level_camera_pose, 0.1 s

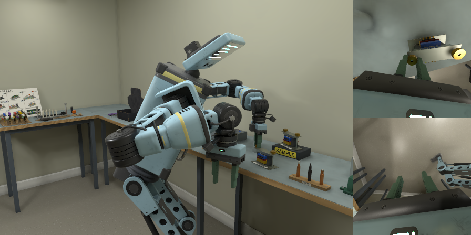R 144 371 812, 0 100 0, -83 0 55, 49. L 424 448 1430, 1 100 0, 7 0 -100, 24. Base. Camera 541, 0 20 98, 100 1 0
R536593453500600500417500555049 L606612607501600500507500400024 B500500500

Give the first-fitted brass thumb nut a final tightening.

L605613607500600501501501400000
